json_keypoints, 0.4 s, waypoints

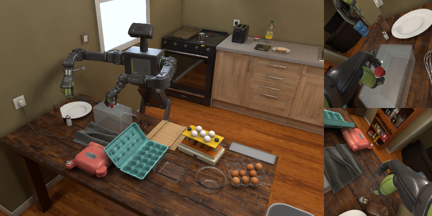R 523 -350 1053, 0 0 -100, 95 30 0, 42, tips 15 18 125, 24 75 126, 7 75 126, -10 41 66, -22 40 59. L 385 -118 956, 1 0 -100, -60 80 0, 37, tips 15 -21 124, 24 -73 125, 7 -73 126, -10 -40 66, -21 -40 59. Base. Camera 1808 750 1910, -81 -27 -52, -32 95 1
{"right": {"points": [522.6, -350.7, 1172.8, 493.1, -359.5, 1052.8, 552.4, -340.9, 1052.9], "thumb": [15.4, 18.1, 124.5], "index": [24.1, 75.3, 125.8], "middle": [6.8, 75.2, 125.6], "ring": [-10.0, 40.6, 65.8], "little": [-21.8, 39.6, 59.2]}, "left": {"points": [384.0, -118.8, 1075.7, 367.8, -95.8, 955.7, 401.8, -141.2, 955.8], "thumb": [14.9, -21.3, 124.1], "index": [23.6, -72.7, 125.5], "middle": [6.6, -73.4, 125.7], "ring": [-10.2, -40.2, 66.2], "little": [-21.3, -39.6, 59.3]}, "base": [0.0, 0.0, 0.000]}

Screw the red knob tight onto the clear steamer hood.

{"right": {"points": [522.6, -351.0, 1172.9, 492.6, -360.0, 1052.9, 552.6, -341.3, 1053.0], "thumb": [15.3, 18.3, 124.5], "ring": [-10.0, 40.6, 65.1], "little": [-21.3, 39.6, 58.3]}, "left": {"points": [385.4, -122.0, 1076.8, 358.2, -119.4, 956.6, 414.5, -121.5, 957.1], "thumb": [15.0, -22.1, 124.0], "index": [23.6, -71.8, 125.5], "ring": [-10.2, -40.1, 65.9], "little": [-21.3, -38.6, 59.3]}, "base": [-0.1, 0.2, 0.000]}
